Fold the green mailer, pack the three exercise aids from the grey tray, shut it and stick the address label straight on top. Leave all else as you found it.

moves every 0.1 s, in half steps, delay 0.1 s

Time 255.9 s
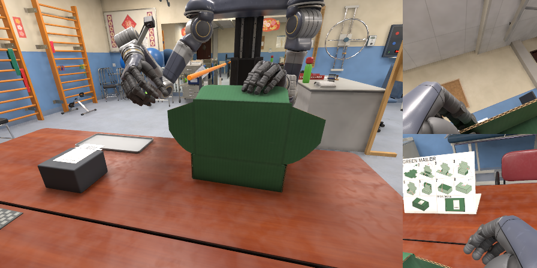C522 R476520379567570477469499405040t515519625i521574625m504575625r488575621l473577609e457531479 L534519374435541436515590542000t517458624i521446626m504445626r487445623l472447610e604546482

L499528497487500506500t502478491i499512495m500507497r501507497
L499526497487500508500
L499528497487500508500
L499530496482500508500
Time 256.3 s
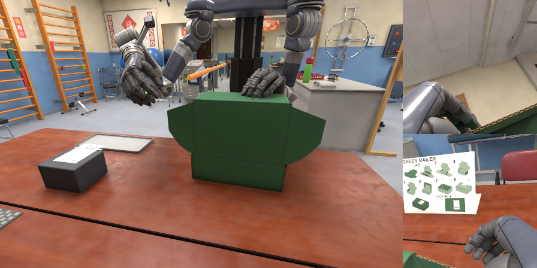C522 R477520379567570477469499405040t515519625i521574625m504575625r488575621l473577609e457531479 L534522374434530431511595530000t516460624i522447626m504445626r487444623l472446610e601545485

L499528496487500508500
L499522496496500505500
Lt503477490i499510496
hold
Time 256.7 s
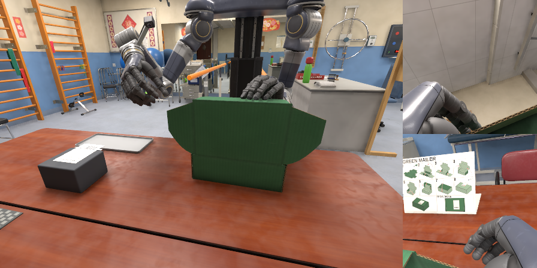C522 R476520379567570477469499405040t515519625i521574625m504575625r488575621l473577609e457531479 L534524373433518428507598518000t516460625i522447626m504444626r487444623l472446610e599545484

hold
Lt504476490
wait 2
L499506497517500500500t502487495i499506498m500504498r501504498l501502499
L499498497527502495500t500499500i500501500m500501500r500501500l500501500
L500496500527502495500t500501500i500499500m500499500r500499500l500499500
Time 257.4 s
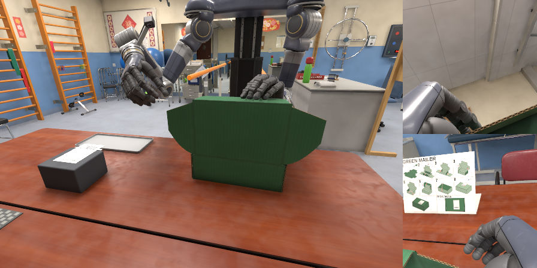C522 R476520379567570477469499405040t515519625i521574625m504575625r488575621l473577609e457531479 L533523373433523429508597523000t516460625i522446626m503444626r487443623l472445610e599545484

L500494500525500496500t500502500i500498500m500498500r500498500l500498500
L500494500525500494500t500503500i500496500m500497500r500497499l500497500
L500492500521500495500t500507499i500492499m500494499r500492500l499489500
L500490500516500497500t500514499i500484498m501486499r500487498l500482498
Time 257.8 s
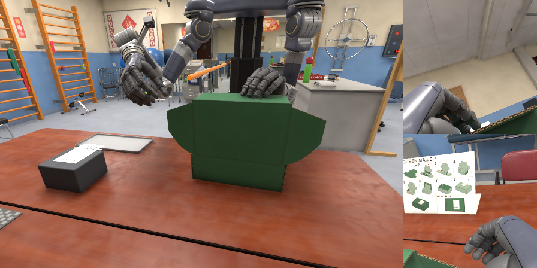C522 R476520379567570477469499405040t515519625i521574625m504575625r488575621l473577609e457531479 L533522373435538435514591540008t516464625i522442627m503440627r487439623l472441611e603546483

L500488500513500498500t500516500i500481498m501486498r500484498l501480497
L502488501511500498500t499512500i499483497m501484498r501491498l501489498
L502486501511502498500i498492499m500493499r501497500l500497500
L502488501512500496500i499501501m500501501
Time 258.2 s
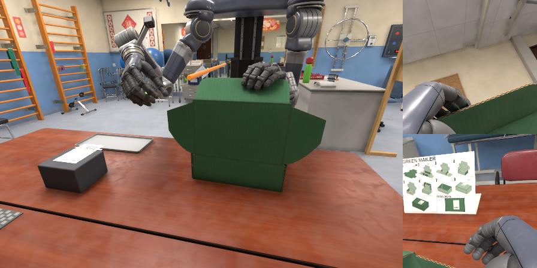C522 R476520379567570477469500405040t515519625i521574625m504575625r488575621l473577609e457531479 L533520373436546439516586548043t515480624i521421623m504422624r487424621l473422608e605546481

L504484501517500495500i500505502r500501500
L508474501524500494500i500505501l500501500
L515466499529500491500m500502500
L529460496531498492500e527500412
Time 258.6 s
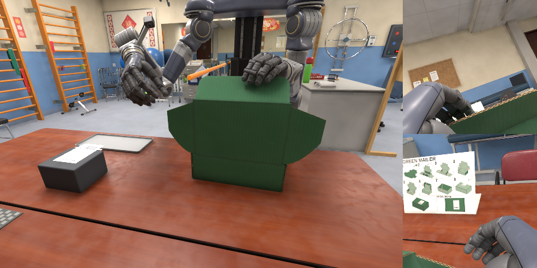C522 R476520379567570477469499405040t515519625i521574625m504575625r488575621l473577609e457531479 L534515373438558447520577560041t515481624i521425625m504425625r488425621l473423609e606547474

L546456495531498492500
L569454497528500493500
L587464495525500496500
L585486488528502499500
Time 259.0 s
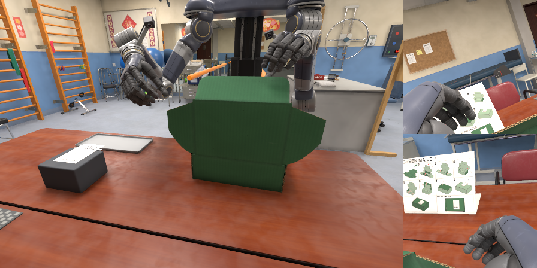C522 R476520379567570477469500405040t515519625i521574625m504575625r488575621l473577609e457531479 L547506372443572460523561576041t515481624i521425625m504426625r488425621l473423609e612546455

L575506480533504503500
L564520474536504506500
L557526472535504508500
L554528473535504508500
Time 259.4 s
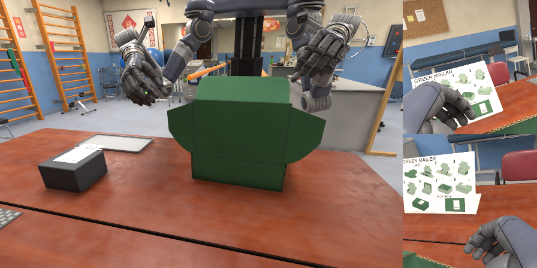C522 R477520379567570477469499405040t515519625i521574625m504575625r488575621l473577609e457531479 L562509368439577481524541588041t515481624i521425625m504426625r488425621l473423609e618542445

L554530475535502508500
L554530473535502508500e531480473
L551530471535504508500
L547532464533502508500
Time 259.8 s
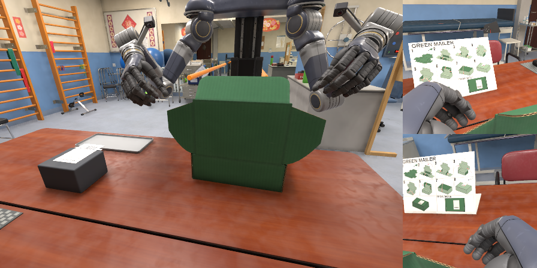C522 R477520379567570477469499405040t515519625i521574625m504575625r488575621l473577609e457531479 L574515362434575504525517595041t515481624i521425625m504426625r488425621l473423609e624538439

L537530456530502506500
L510524448518502502500
L487514447
L485506469
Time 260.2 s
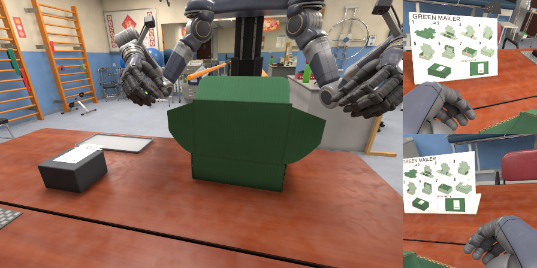C522 R477520379567570477469499405040t515519625i521574625m504575625r488575621l473577609e457531479 L578521352432571519526500597041t515481624i521425625m504426625r488425621l473423609e628532431

L494500494
hold
hold
hold
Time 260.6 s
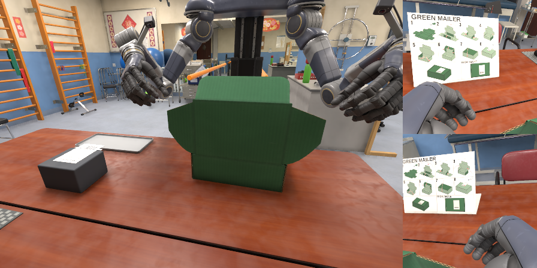C522 R477520379567570477469499405040t515519625i521574625m504575625r488575621l473577609e457531479 L577521349432571518526500597041t515481624i521425625m504426625r488425621l473423609e628531428

hold
L500500500
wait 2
R502500501500498500500t500501500i500499500m500499500l500498501 L499502504m500501500l500501500
R512514490500494500500t500506500i500495500m500495500r500495500l500494501 L487514506t500496500i500504500m500505500r500505500l500506500
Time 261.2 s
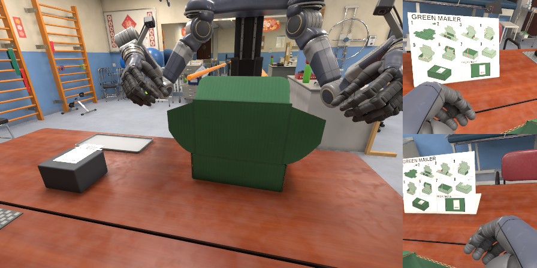C522 R477520379567570477469500405040t515519625i521574625m504575625r488575621l473577609e457531479 L577522349432571518526500597041t515481624i521425625m504426625r488425621l473423609e628531428

R523530478500492500500i500495500m500495500 L474526508
R531536479500494500500t500505500i500495500m500495500r500495500l500496500 L469530510t500496500i500504500m500505500r500505500l500505500
R534536487t500505500i500495500m500495500r500496500l500496500 L468530512t500496500i500504500m500505500r500505500l500505500
R537536492t500505500i500495500m500495500r500496500l500495500 L471530511t500496500i500504500m500505500r500504500l500505500
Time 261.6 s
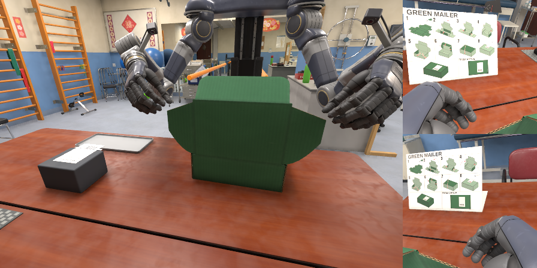C522 R481526375568570481473500404029t515525625i521569625m504569625r488570621l473572610e458532477 L572527350432571518526500597032t515477624i521429625m504431625r488430621l473429609e625534431

R534532495t500505500i500494500m500495500r500496500l500495500 L473528510t500496500i500504500m500505500r500505500l500505500
R522520497t500505500i500494500m500495500r500496500l500494500 L483516507t500496500i500504500m500505500r500504500l500505500
Rt500505500i500494500m500495500r500496500l500494500 Lt500496500i500504500m500505500r500504500l500504500
R501500503500498500500t500505500i500494500m500495500r500496500l500494500 Lt500496500i500504500m500505500r500505500l500504500
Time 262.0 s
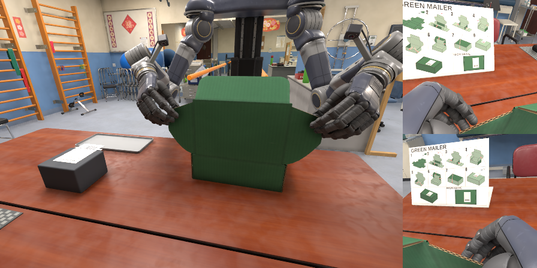C522 R488533373568570481473500404017t515531625i521562626m504563626r488565621l473565610e463535478 L567532352432571518526500597022t515473624i521434625m504437625r488436621l473435609e622536434

Rt500505500i500494500m500494500r500496500l500494500 Lt500496500i500504500m500505500l500504500
R499498502t500505500i500494500m500494500r500496500l500494500 Lt500496500i500504500m500505500r500505500l500504500
Rt500505500i500493500m500494500r500495500l500494499 Lt500495500i500504500m500505500r500505500l500504500
Rt500506500m500495500r500495500 Lt500495500i500505500m500505500r500505500l500504500
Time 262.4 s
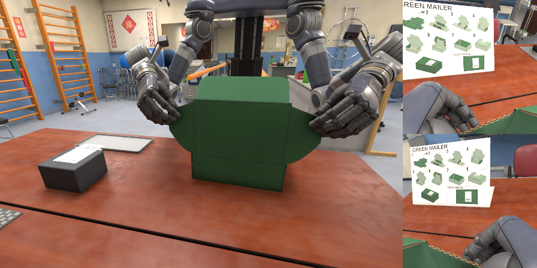C522 R488533374569570482474500403005t515536625i521556626m504557626r488560621l473558610e463535478 L567532352432571518526500597013t515468624i521439625m504443626r488440621l473440609e622536434

Rt500506498i500496498m500498499r500491500l500494500 Lt500495500i501505500m500504500r500505500l500505500
Rt502517493i499491496m500497497r500491500 Lt500495500i500505500r500505500
Rt503526487i499486493m501494495 Lt499500500i500505500m500501499r500503500
Rt503528486i498485493m501493496r501496498 Lt500494498i500502499m500503498r500505500l500504500
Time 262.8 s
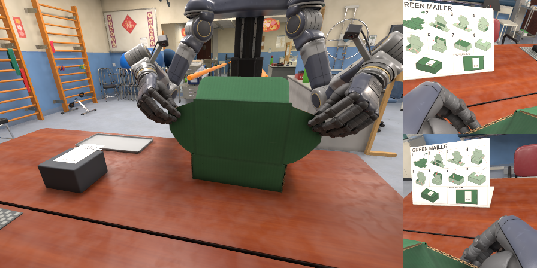C522 R488533374569570482474500403000t515539625i521553626m504553625r487552622l472551610e463535478 L567532352432571518526500597002t515463625i521445625m504448626r488448622l473446609e622536434

Rt503528486i498484493r501494497 Lt501484494i500506497m500506497r500502499
Rt503528487 Lt503474488i499510494m500508496r501503498
Rt503527487r501495498 Lt503472487i499512494m500509496r501504498
R497496503 Lt503474488r501503498
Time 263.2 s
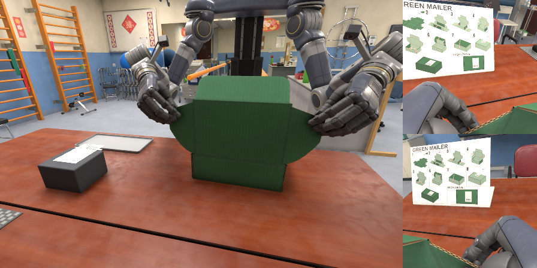C522 R488533373569570482474500403000t516540624i521553626m505552624r487550622l473549609e463535478 L567533352432571518526500597000t516461624i521447625m504448625r487449622l473450609e622536434

Li499513495
hold
Lm502509495
hold
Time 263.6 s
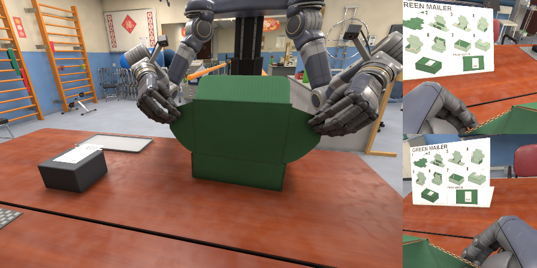C522 R487533374569570482474500403000t516540624i522553626m505552624r487550622l473549609e463535478 L566532352432571518526500597000t516460624i521448625m503449626r488450621l473450609e622536434

Rm500495498
R501498504500506500500 L502498505500494500500
R501498509500516500500 L503498510500484500500
R503498514500524500500 L503500514500476500500
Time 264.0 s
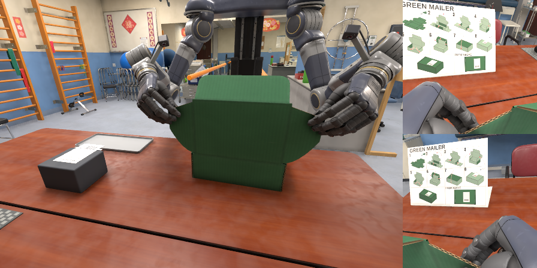C522 R487533374568570479471500404000t516540624i522552626m504552625r487551622l473549609e463535478 L567532352431571516522500597000t516460624i521448625m505449625r488449621l473450609e622537435

R507498517500530500500r501494497 L504500518500470500500
R508498520500534500500 L503498520500466500500
R510498519500536500500e541522523 L501500522502466501500
R512498519500536500500 L498500523502466501500
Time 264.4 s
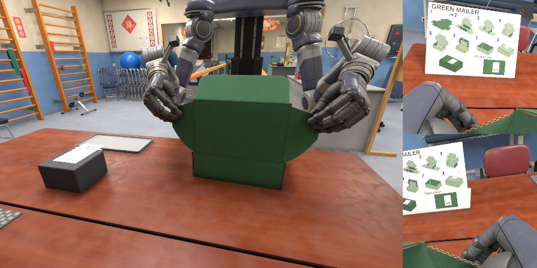C522 R489533377561571464449500414000t516540624i522552626m504552625r487551622l473549609e472540483 L567532355430571499499501600000t516461624i521448625m505449626r488448621l473450609e618542444

R514498520500534500500 L496500524500466500500
R517498519500534500500 L493500525500464500500
R521498518501536498500 L491502526502464501500
R526500518501536498500r502492496 L486502527502466501500
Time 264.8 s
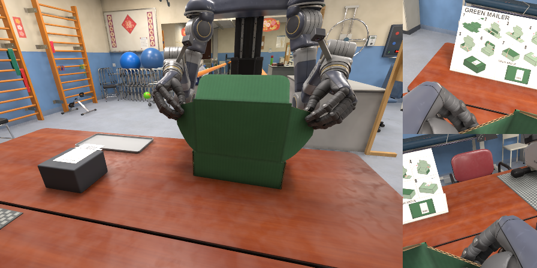C522 R491533380549571449428499431000t516540624i522552626m504552625r487551622l473549609e483545488 L567532359433571480472501596000t515460624i521448625m505448626r488448621l473450609e613545453

R528500516500534500500 L482502527502466501500
R533500514500534500500 L475502527502466501500
R536500511501534498500t502527487i497483492r501495497 L472504526500466500500
R540502506501532498500 L466504524500468500500r500501500
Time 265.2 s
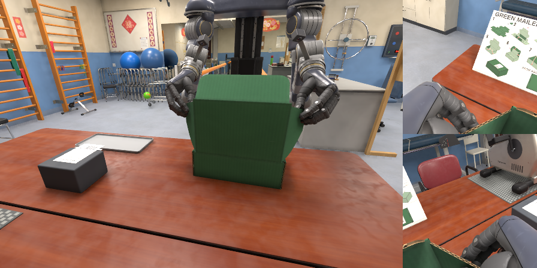C522 R496532383533571437412499453000t516540624i522553626m504552625r488549621l473549609e490546489 L564532364440571462447500585000t516460624i521447625m505449625r488450620l473450609e609547460

R546502502500532500500 L458504523502468501500
R546508508496526501500i496481491m500497499r500499500 L463512527497472503500
R541520521489518502500 L476524536490482505500t500475489i499515493m500507497r500501500
R537528534483510505500 L486532546485490505500
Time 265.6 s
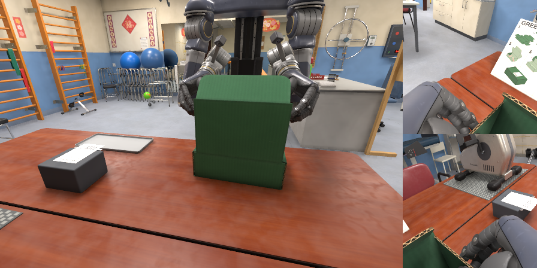C522 R502533384516568429403498477000t519540624i525555627m504551624r488546620l473549609e488545481 L559532369451568446428502569000t518460624i521446625m505449625r488451621l473450609e608547460

R537532539480504503500 L489538549483494507500
R533536533477502505500 L491544543480498508500e493484625
R530542528476498506500t497526488i492478491 L494550536476502506500
R527548527476492508500 L497556533475504506500
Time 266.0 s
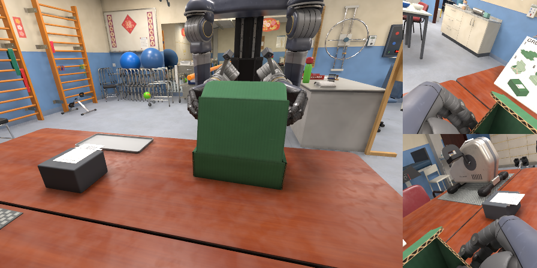C522 R505539392507555417401491486000t520541624i527556627m504551625r488547620l473549609e507546504 L560538378452555432423510563000t517460624i520445625m505448626r488452620l473450609e607546483

R522554527475490510500 L500560530476506506500t498476489m500509495r500501500
R515556524478490509500 L499558525477508505500
R510556519480488508500 L500558519480510503500
R509544512487490506500t498525488i495477490 L497548514486510503500
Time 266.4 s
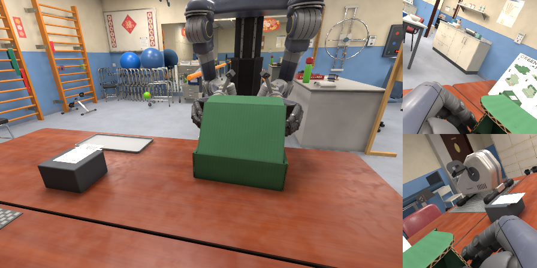C522 R507547398506538408403481486000t518541624i524556627m504552625r488547620l473549609e517538524 L562547384449538423423519561000t517459624i520444625m504449625r488453620l473450609e607538504

R508526503497494503500 L494530506
R507514498
Lt497477489r500501500
hold
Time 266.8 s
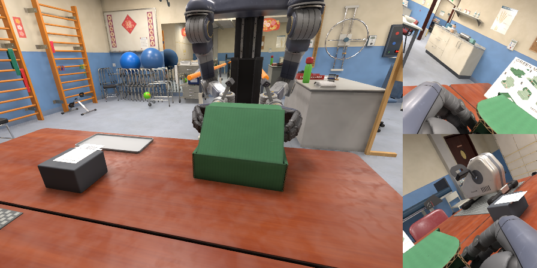C522 R508551400507533406404478485000t517541624i522556627m504552625r488547620l473549609e515537527 L563550385447533422424521561000t517459624i520444625m503449625r488453620l473450609e610536506

hold
Rt498514494i498487495m500499499
Rt500501500i500499500m500499500
Rt500499500i500501500m500501500r500502500l500502500
R503508497502496501500t500497500i500502500m500503500r500503500l500503500 Lt496477489r500501500
Rt499497500i500505501m500504500r500504500l500504500
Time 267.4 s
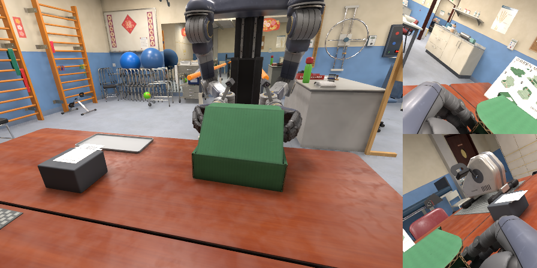C522 R508551400508534406404478484002t518539625i522559628m504553625r488548620l473550609e515537527 L562551385446534423424521562000t517460624i520444625m503449625r488454620l473450609e610537506

Rt499494500i500506499m500508500r500511501l499509500
Rt498485500i500513496m500513500r500515501l499518500
R503502499t498479500i500521494m500521500r500524501l500524500
Ri499522494m500517500r500517501l500519500
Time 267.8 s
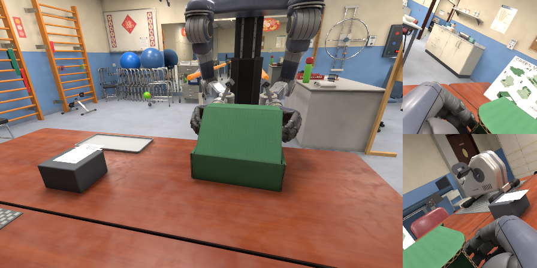C522 R508552399509534406404478483024t516527625i522569625m504565625r488562621l472565610e515537527 L562551385446534423424521562000t516460624i520445625m503449625r488455620l473450609e610537506

Ri499510500r500512501l501511499
Ri499498502r500506500 Lt495477489i500517492r500501500
Ri500494503m500501500l500502500
hold
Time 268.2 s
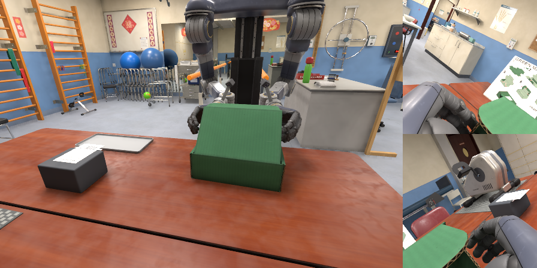C522 R508552399509534407404478483050t515515625i521582624m504578625r488578622l473581609e515537527 L562551385446534423425521562000t516460624i522445625m503449625r488455620l473450609e610537506

L497506501i498515493
hold
hold
R499496510
R497488533
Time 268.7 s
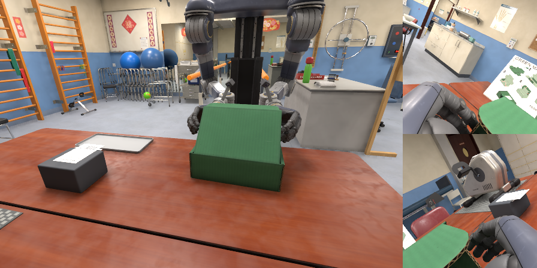C522 R508552399509534407404478483050t515515625i521579625m504578625r488579621l473582609e515537527 L562551385446534423425521562000t517460624i522445625m503450625r488456620l473450609e610537506

R491482548
R482478551
R464474542e503466546
R438470525e509472533
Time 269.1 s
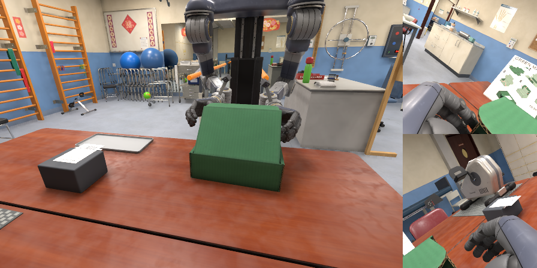C522 R505547409509535407404478482050t515515625i521579625m504578625r488579621l473582609e514531536 L562551385446534423425521562000t517460624i522445625m503450625r488456620l473450609e610537506

R422466500500500506500e516490508 Lt493476488i498516493r500499500
R421462472503500516500e522514474
R429460449504500525500e522536444
R439458434502500530500e510548425
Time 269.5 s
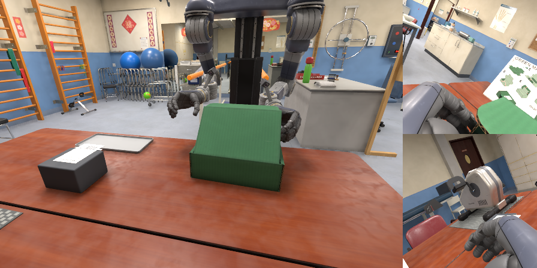C522 R489540407507536407406471482050t515515625i521579625m504579625r488579621l473582609e518529538 L562551385446534423425521562000t516460624i519445625m503449625r488455620l473450609e610537506

R449460429505500534500
R460462433509498535500
R476464447512494532500
R498470470518490526500
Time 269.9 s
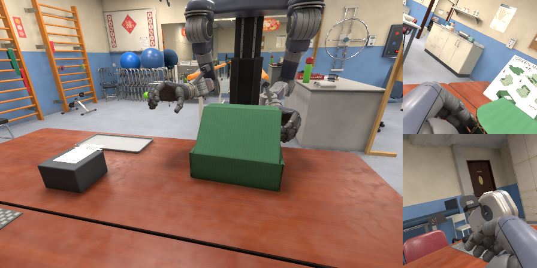C522 R478531392499541409417449478049t515515625i521579625m504579625r488579621l473582609e516540521 L562551385446534423425521563000t515460624i519445625m503449625r488455620l473450609e610537506

R522478491525486520500
R537484503528484516500
R543486509531484515500
R545488510531482513500
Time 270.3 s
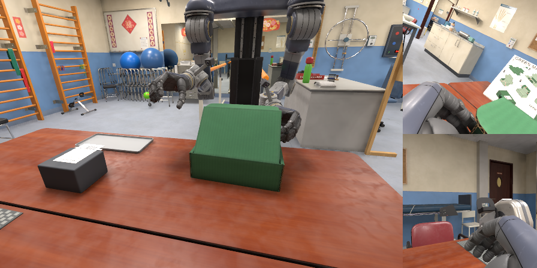C522 R482527390501555417426444462049t515515625i521579625m504579625r488579621l473582609e509543515 L562551385446534423425521563000t515460624i519445625m503449625r488455620l473450609e610537506

R547488511529482513500
R545488510529482513500
R545488512529482513500 Lt493477489r500501500
R545488510529484513500
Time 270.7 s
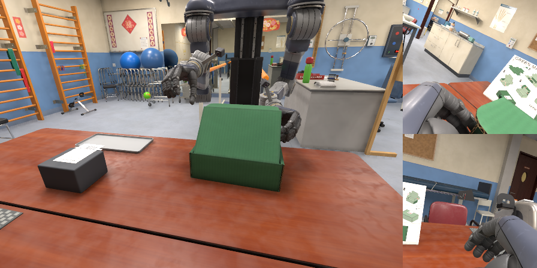C522 R493525393505575434440450438049t515515625i521579625m504579625r488579621l473582609e504545509 L562551385446534423425521563000t515460624i519445625m503449625r488455620l473450609e610537506

R545488510529484513500
R545488510531484513500
R545488510531484513500
R545490510529482513500
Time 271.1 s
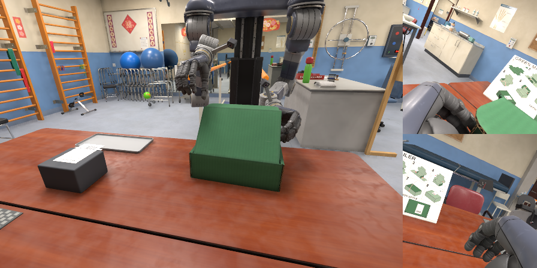C522 R503523396504589454453461421049t515515625i521579625m504579625r488579621l473582609e500547492 L562551385446534423425521562000t515460624i519445625m503449625r488455621l473450609e610537506

R545490510529482513500
R545490510529484513500
R551492506530486511500
R566498500531486507500
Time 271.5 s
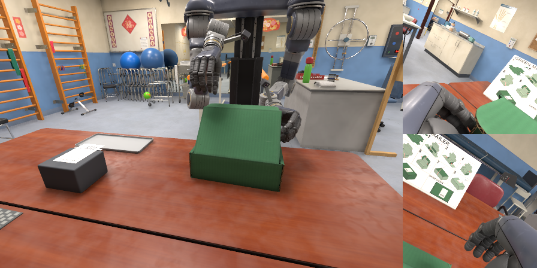C522 R514521398500597475467476408049t515515625i521579625m504579625r488579621l473582609e499544471 L562551385446534423425521562000t515460624i519445625m503449625r488455621l473450609e610537506

R577508492528490504500
R584516483523494500500e550476454
R574524482520498497500e554484479
R545534486519500494500e532492494
